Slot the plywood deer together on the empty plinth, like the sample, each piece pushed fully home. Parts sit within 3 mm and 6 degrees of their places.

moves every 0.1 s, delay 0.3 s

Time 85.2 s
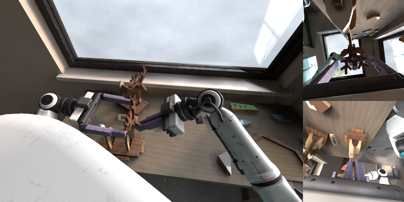C546 R488603318422562509489500401008e572584248 L481588319598514489511500599124e409602254 E535546

hold
hold
L498494499500501503460
L496489499501501507460
L496489500501500513460
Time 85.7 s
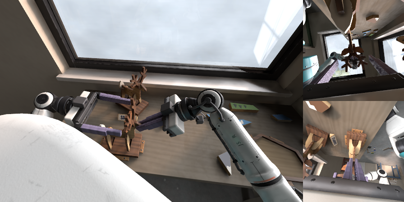C546 R488603318422562509489500401008e572584248 L478588319598514489511500599124e407601254 E535546

L497490500502500517500
L499493500502500517500
L501497500502500514460
L502499500502500509460
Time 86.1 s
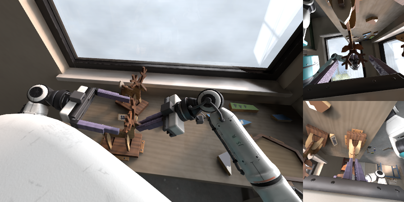C546 R488603318422562509489500401008e572584248 L477585319597522489512500599124e402598258 E535546

L501499500501500505460
L500499500500500502460
L500500500500500500460
L500500500500500500460
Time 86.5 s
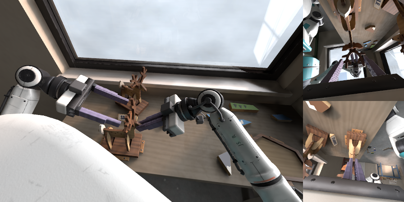C546 R488603318422562509489500401008e572584248 L477582319588546490511500599084e395592266 E535546

L500500500500500500460
L500500500500500500460
hold
L500500500500500500477
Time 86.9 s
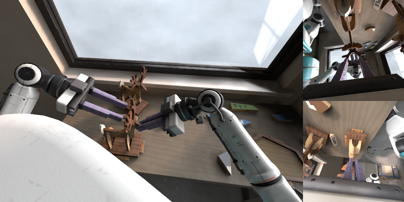C546 R488603318422562509489500401008e572584248 L477582319587547490511500599044e394591267 E535546

hold
hold
hold
hold
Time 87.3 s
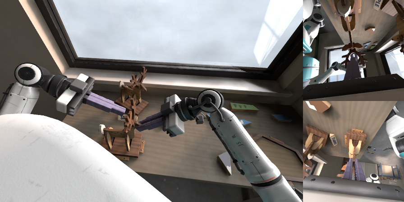C546 R488603318422562509489500401008e572584248 L477582319587547490511500599000e394591267 E535546

hold
hold
R500500500 L505502499
R501501500 L510505498
R501501500 L512506499
